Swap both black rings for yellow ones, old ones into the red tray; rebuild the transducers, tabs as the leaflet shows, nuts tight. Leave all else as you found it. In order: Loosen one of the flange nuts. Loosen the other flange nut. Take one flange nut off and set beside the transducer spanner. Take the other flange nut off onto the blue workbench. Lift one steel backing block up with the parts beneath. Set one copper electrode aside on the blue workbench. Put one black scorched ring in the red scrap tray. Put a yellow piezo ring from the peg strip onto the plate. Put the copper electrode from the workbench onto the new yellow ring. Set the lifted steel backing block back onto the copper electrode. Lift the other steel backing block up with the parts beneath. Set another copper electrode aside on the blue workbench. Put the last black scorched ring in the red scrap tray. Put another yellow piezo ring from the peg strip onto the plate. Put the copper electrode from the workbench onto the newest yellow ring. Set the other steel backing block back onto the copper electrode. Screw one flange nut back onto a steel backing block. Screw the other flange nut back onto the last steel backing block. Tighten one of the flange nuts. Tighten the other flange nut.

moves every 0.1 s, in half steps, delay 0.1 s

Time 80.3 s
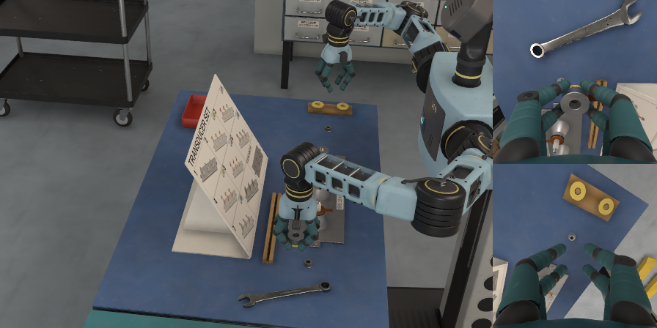C535 R570749712500600500594500533024t518480631i519520631m481520631r481480631e629716756 L534766554501600501401500512012t519514629i519486630m481484630r481516630e598704511

L488510461
L495504481
hold
hold
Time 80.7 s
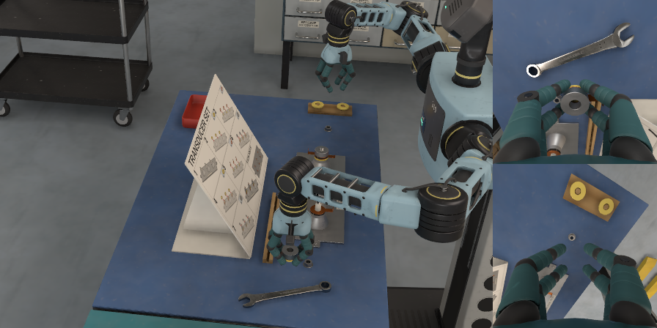C535 R570749712500600500594500534024t518480631i519520631m481520631r481480631e629716756 L531768548500600500401500512012t519514629i519486630m481484630r481516630e598705511

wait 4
L502498502
hold
hold
hold
R502500500498502500500
R500502500494508501500
R498504498490514504500
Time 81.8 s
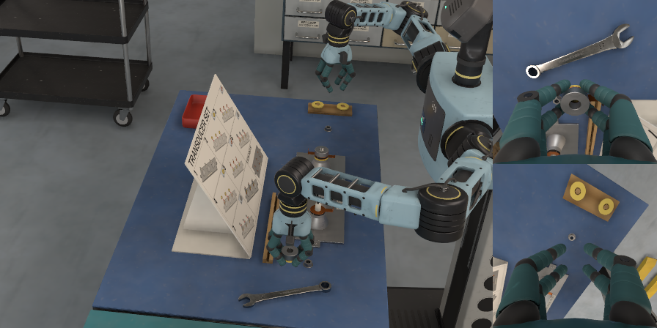C535 R570749712500600500594500533024t518480631i519520631m481520631r481480631e629716756 L531768548500600500401500512012t519514629i519486630m481484630r481516630e598705511

R493508495485520505500
R488512490481524507500e510530500 Le498502500
R483516484475530506500e508542499
R478518475469534507500e506552497 Le498496502
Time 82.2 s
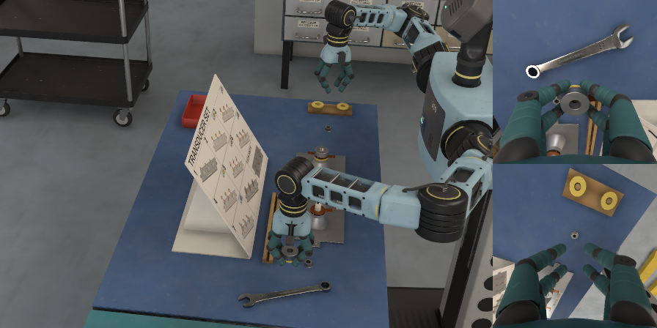C535 R569750712498600494597504525024t518480631i519520631m481520631r481480631e631718756 L531768548500600500401500512012t519514629i519486630m481484630r481516630e598705511

R472518462462536506500e501562496
R465516447457534507500e490568489
R458512428452532506500e473574484
R450506407448530504500e458578479
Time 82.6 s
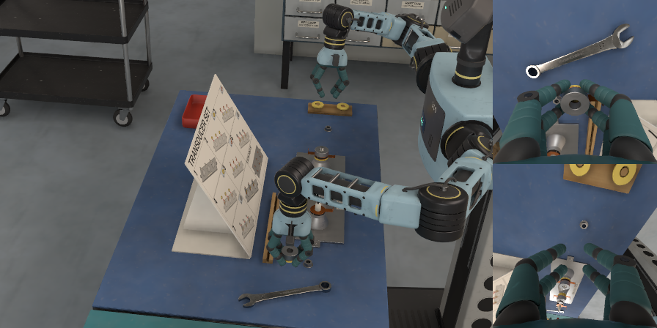C535 R565752707492597477599509506024t518480631i519520631m481520631r481480631e631727755 L531768548500600500401500512012t519514629i519486630m481484630r481516630e598705511

R447498385448524502500e439578472
R445486363447518499500e419574465
R450474342449510498500e402562457
R457462325453504496500e386546450
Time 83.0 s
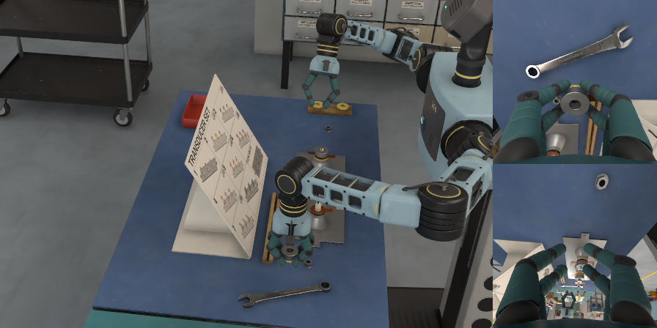C535 R557753691486588455599510489024t518480631i519520631m481520631r481480631e624738752 L531768548500600500401500512012t519514629i519486630m481484630r481516630e598705511

R471454312459496495500e377524443
R488448305468492493500e373500440
R505450307477486494500e372476436
R522454314489484494500e374452434
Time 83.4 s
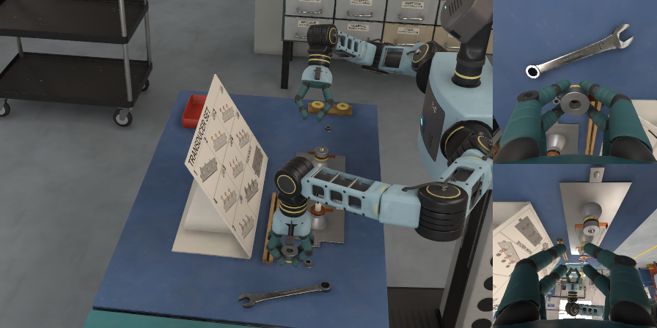C535 R551747664489576436599503487024t518480631i519520631m481520631r481480631e606743744 L531768548500600500401500512012t519514629i519486630m481484630r481516630e598705511

R537466328497484494500e383434432
R544478345505486495500e396420434
R549494366514490498500e410410434
R547506391518492501500e427402439
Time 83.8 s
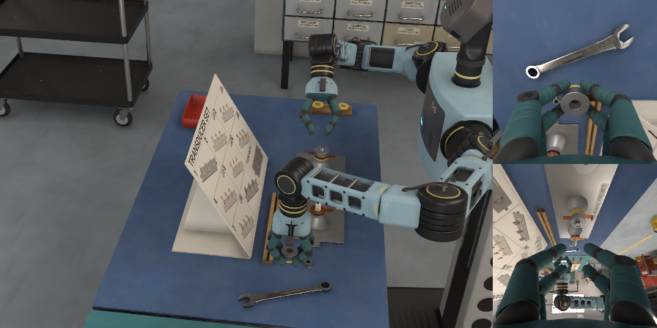C535 R555741636497575434600499495024t518480631i519520631m481520631r481480631e587735734 L531768548500600500401500512012t519514629i519486630m481484630r481516630e598705511

R543518414523496504500e442400445
R534526436525500504500e455404449
R525530455525502506500e468410455
R518528471521504507500e479422461
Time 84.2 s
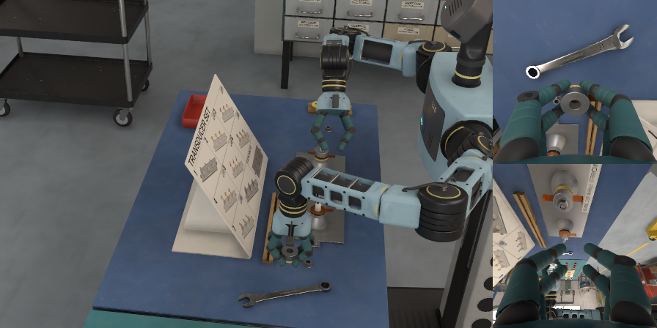C535 R561743621499582442600500498024t518480631i519520631m481520631r481480631e576720725 L531768547500600500401500512012t519514629i519486630m481484630r481516630e598704511

R511526482519504507500e485440468
R507518491515504506500e490456475
R503512495e495466483
R502508500e499480494
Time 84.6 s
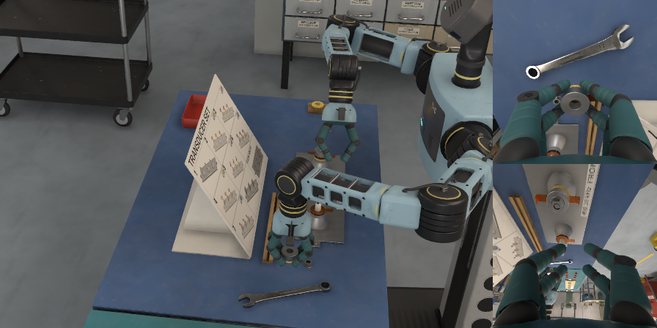C535 R563748617495587451600503497024t518480631i519520631m481520631r481480631e573710719 L531768547500600500401500512012t519514629i519486630m481484630r481516630e598705511

Re499492496
hold
hold
hold
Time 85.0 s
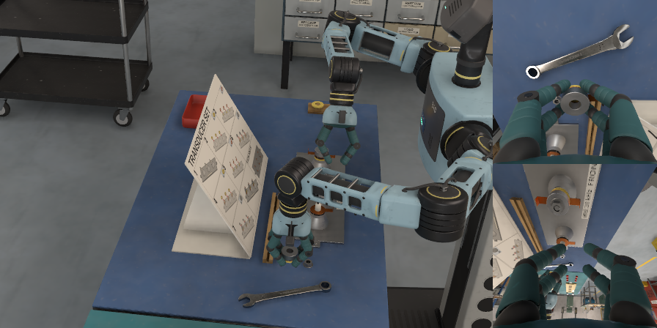C535 R563749617494588453600504496024t518480631i519520631m481520631r481480631e573708718 L531768547500600500401500512012t519514629i519486630m481484630r481516630e598704511

hold
hold
hold
R503498506
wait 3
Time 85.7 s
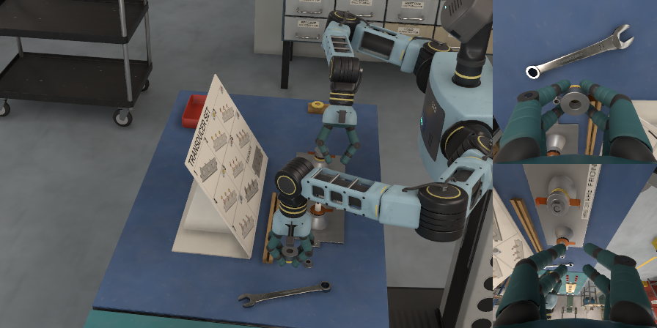C535 R563749617494588453600504496024t518480631i519520631m481520631r481480631e573708718 L531768547500600500401500512012t519514629i519486630m481484630r481516630e598704511

hold
R502500486498502500500
R501502467496504499500
R498504439491506497500
R494508416487508496500
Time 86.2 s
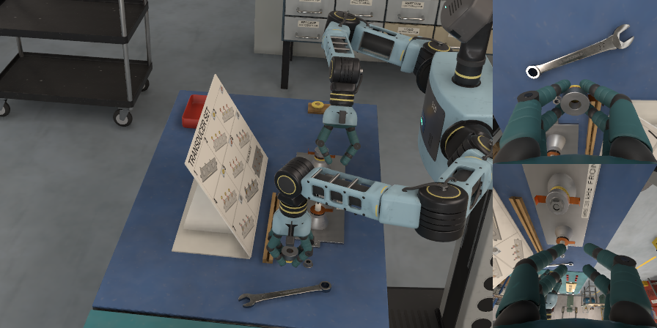C535 R563749615494588453600504496024t518480631i519520631m481520631r481480631e573708717 L531768548500600500401500512012t519514629i519486630m481484630r481516630e598704511

R493512394483510497500
R493520382479512497500
R497544405
R501568441488506498500
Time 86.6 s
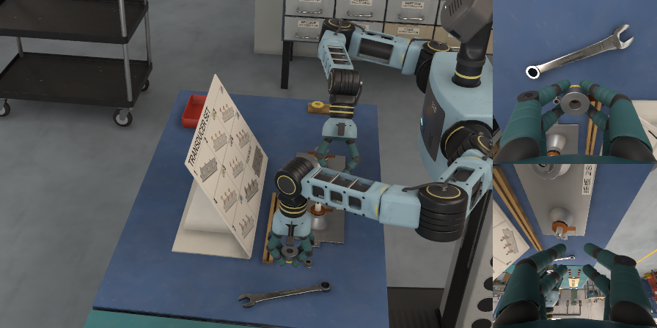C535 R561750601494585447600501491024t518480631i519520631m481520631r481480631e568709706 L531768547500600500401500512012t519514629i519486630m481484630r481516630e598704511

R502574475
R503564493
R502542500
hold
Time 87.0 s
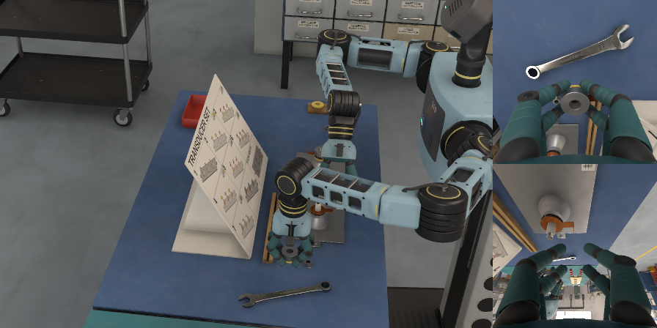C535 R561760593494582443599500488024t518480631i519520631m481520631r481480631e567715701 L531768547500600500401500512012t519514629i519486630m481484630r481516630e598704511

hold
hold
hold
hold
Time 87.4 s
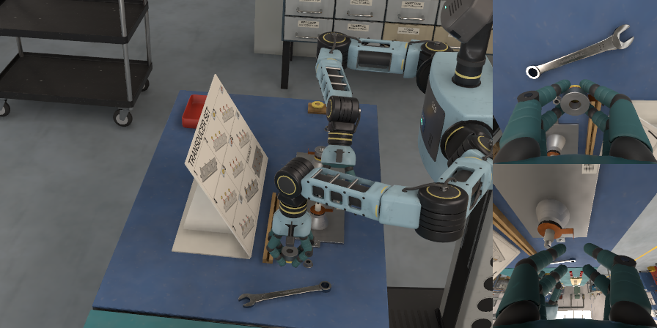C535 R561763593493582443599500488024t518480631i519520631m481520631r481480631e567716701 L531768547500600500401500512012t519514629i519486630m481484630r481516630e598704511

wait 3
R503506504500498502500t500504500i500495500m500496500r500505500
R503514506
R503520506t500504500i500495500m500496500r500505500
R503520504t500501500i500497499r500502499
R502520502t500504499i500492498m500493498r500507498
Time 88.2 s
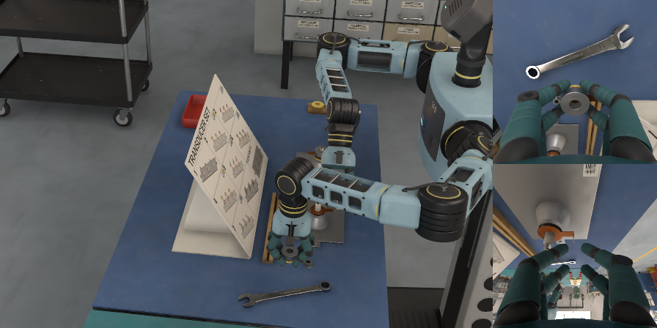C535 R561765593493582443599500489016t518484631i519516631m481516631r481484631e567717701 L531768547500600500401500512012t519514629i519486630m481484630r481516630e598704511

R500518502t500501500i500497500m500498500r500502500
Rt500504499i500494498m500494498r500506498
Rt501500500i500499500m500499500r500500501
R502502502t500500501i500503501m500502501r500497501
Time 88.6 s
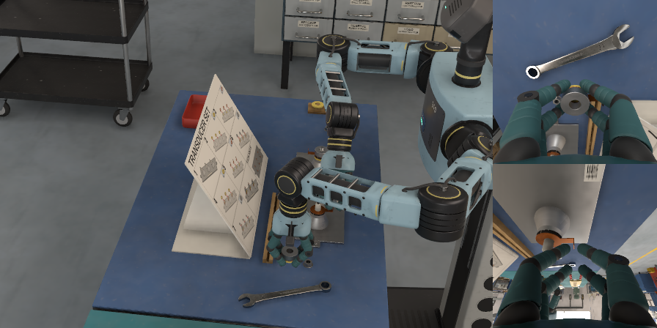C535 R561768593493582443599500489008t518486630i519511630m481512630r481489630e567719701 L531768547500600500401500512012t519514629i519486630m481484630r481516630e598704511

hold
hold
hold
Rt500505500i500495500m500496500r500504500
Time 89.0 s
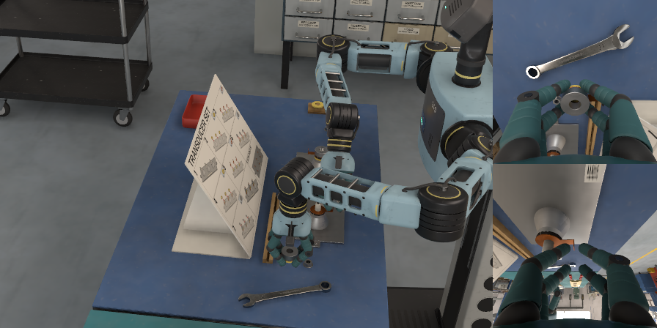C535 R561768593493582443599500489011t518486631i519513631m481514631r481486631e567719701 L531768547500600500401500512012t519514629i519486630m481484630r481516630e598704511

R500500502i500495500
Rt500506500i500495500m500495500r500505500
Rt500506500i500495500m500495500r500504500
Ri500495500m500495500r500504500
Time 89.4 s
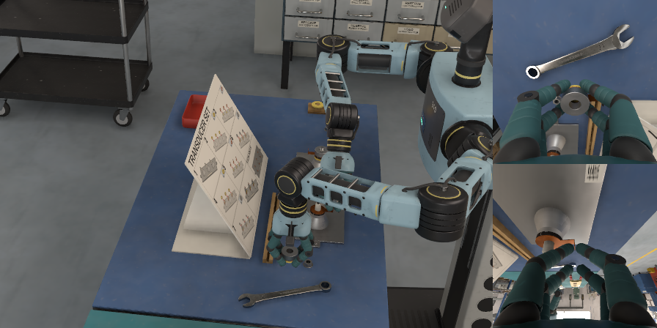C535 R561768593493582443599500489000t518492631i519509631m481510631r481490631e567719701 L531768547500600500401500512012t519514629i519486630m481484630r481516630e598704511

Rt500501500i500499500m500495500r500505500
Rt500504498i500495498m500497499r500503499
Rt500508496i500488494m500491495r500509495
Rt500513494i500481490m500484491r500516491
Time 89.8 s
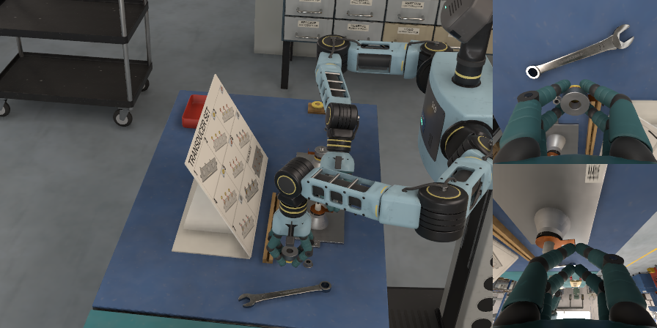C535 R561768593493582443599500489000t518494631i519508632m481506631r481493631e567719701 L531768547500600500401500512012t519514629i519486630m481484630r481516630e598704511

R502496502t500513493i500480489m500483490r500517490
R502486502i500480489r500517491
R502474502e498482502
R503460504
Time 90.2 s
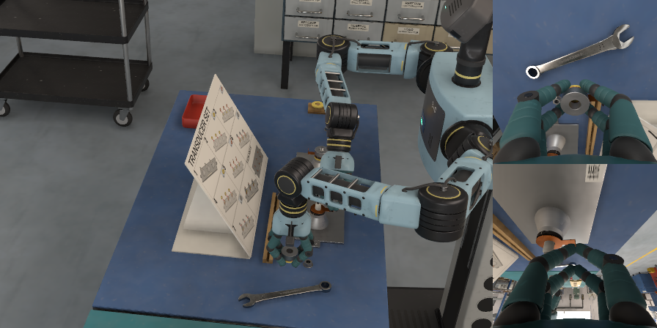C535 R561767593493582443599500489000t518495631i519507631m481505630r481494630e567719701 L531768547500600500401500512012t519514629i519486630m481484630r481516630e598704511

R503450504
R503442504
R505438503
R521436505
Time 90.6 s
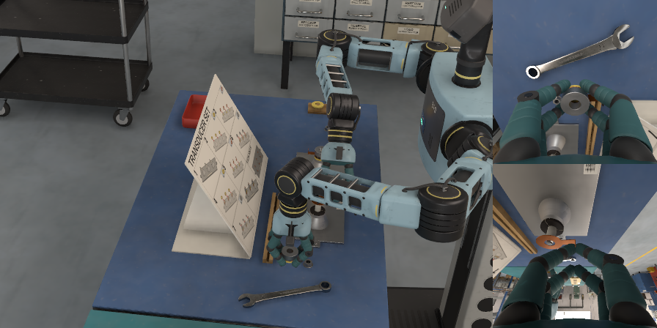C535 R561760594493582443599501489000t518495631i519507631m481505630r481494630e567715701 L531768547500600500401500512012t519514629i519486630m481484630r481516630e598705511

R544442509
R576470516
R601506522
R614540526500502500500
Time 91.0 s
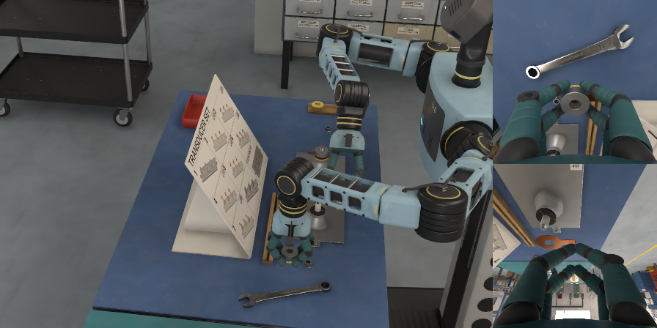C535 R567753595493582443599501489000t518495631i519507631m481505630r481494630e567710702 L531768547500600500401500512012t519514629i519486630m481484630r481516630e598705511

R614566526
R597586523e497530494
R578598518e495542493
R551598512e497548492 Le500500500
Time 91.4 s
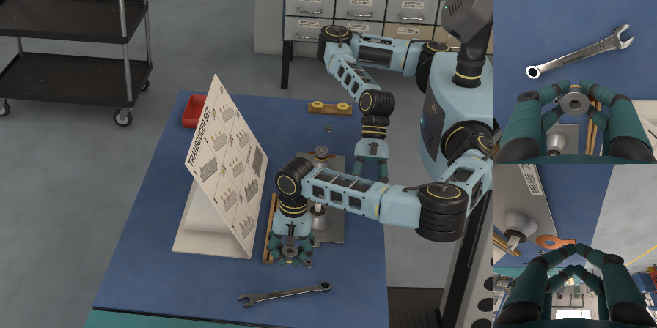C535 R583763598492582443599501488000t518495631i519507631m481505630r481494630e567712703 L531768547500600500401500512012t519514629i519486630m481484630r481516630e598705511

R530592507e499550492
R513574506e500540498
R507556503
R505534503
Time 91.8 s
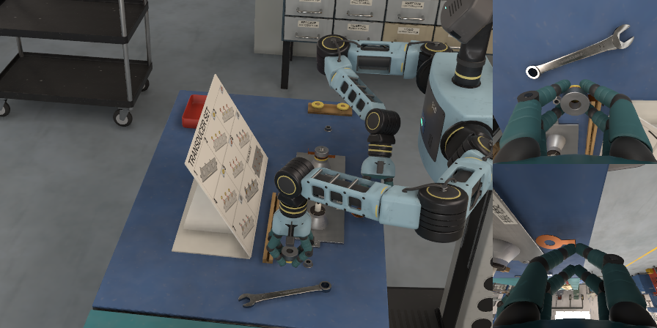C535 R588776599493582443599501488000t518495631i519507631m481505630r481494630e567720702 L531768547500600500401500512012t519514629i519486630m481484630r481516630e598705511

hold
hold
R502502502
hold
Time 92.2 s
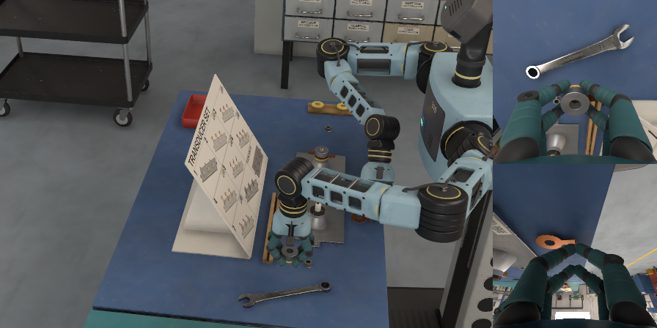C535 R588780599493582443599501488000t518495631i519507631m481505630r481494630e567722701 L531768547500600500401500512012t519514629i519486630m481484630r481516630e598705511

hold
Rt500506497i500489495m500491496r500509496
R504500501t500501500i500501500m500501500r500501500
Rt500498500i500502500m500502500r500498500
R504496501t500496500i500504500m500504500r500496500
R502482502t500488500i500510500m500509500r500490500
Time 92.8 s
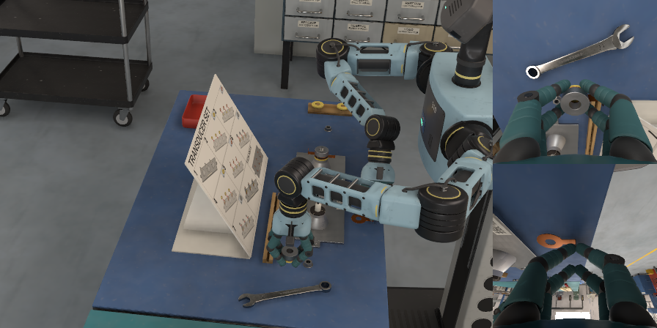C535 R588780599493582443599501488000t518494631i519509631m481507631r481493631e567722701 L531768547500600500401500512012t519514629i519486630m481484630r481516630e598705511

R502462502t500476499i500522499m500521500r500478500
R500432502500498502500t500478500i500521500m500522501r500479501
R494402501503494506500m500516500r500484500e501434504 Le498502500
R476378500512476514500i500506500
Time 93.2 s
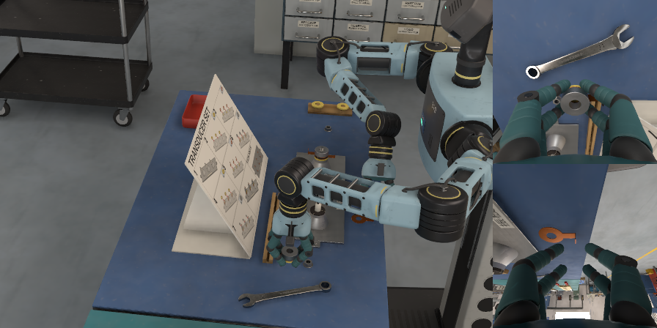C535 R588775599493582443599501488036t518473631i519526631m481524631r481476631e567720702 L531768547500600500401500512012t519514629i519486630m481484630r481516630e598705511

R455370497522456525500m500504500
R430394495536430535500
R410430494545406541500
R395464493550390543500
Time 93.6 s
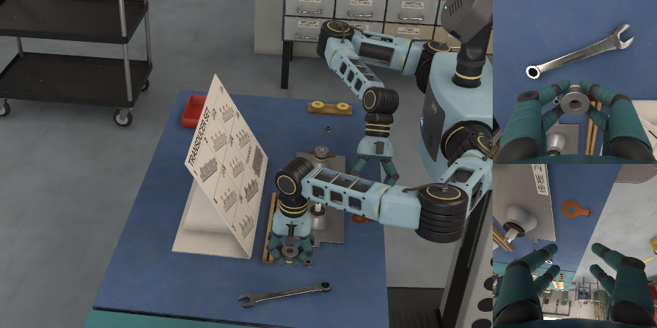C535 R582758599493587450599512506047t518468631i519532631m481532631r481468631e567706700 L531768547500600500401500512012t519514629i519486630m481484630r481516630e598705511

R390482494553380538500
R388492494552374532500
R388498496551372526500
R390520496550374518500
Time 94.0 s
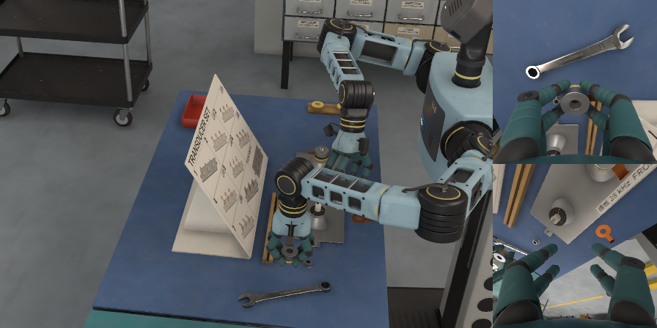C535 R566754598497596473574520564048t518468631i519531631m481532631r481468631e567702690 L531768547500600500401500512012t519514629i519486630m481484630r481516630e598705511

R398548496544384511500
R423580498534414507500
R454602502521446505500
R478600504
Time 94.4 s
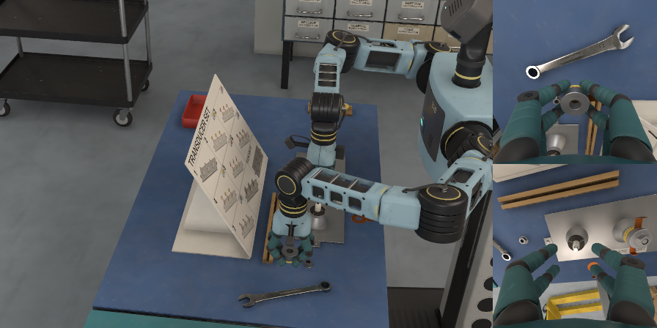C535 R549761598501600497518502598048t518468631i519531631m481532631r481468631e568706673 L531768547500600500401500512012t519514629i519486630m481484630r481516630e598705511

R492582503
R498552502
R500528502
hold
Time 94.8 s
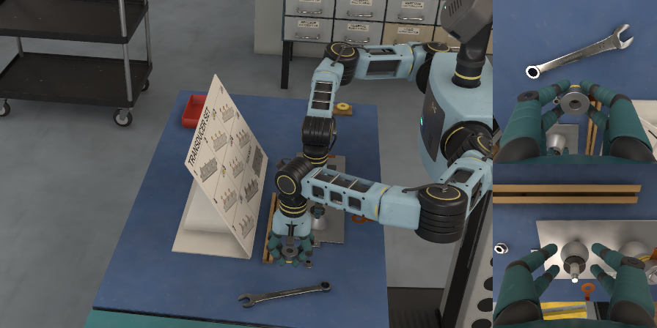C535 R547773598500600500511500599048t518468631i519531631m481532631r481468631e567711671 L531768548500600500401500512012t519514629i519486630m481484630r481516630e598705511

hold
hold
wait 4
Rt500505500i500495500m500495500r500505500
R504498501500498498500
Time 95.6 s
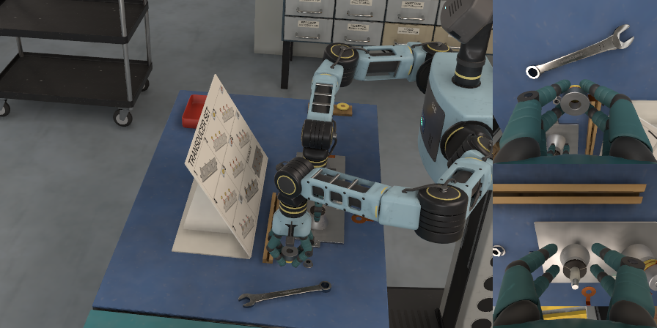C535 R547774598499600500511500599048t518468631i519531631m481532631r481468631e567711672 L531768547500600500401500512012t519514629i519486630m481484630r481516630e598705511

Rt500505500i500495500m500495500
Rt500505500i500494500m500495500r500505500
Rt500504500m500495500r500505500
R502498502t500502500i500496499m500496499r500503500
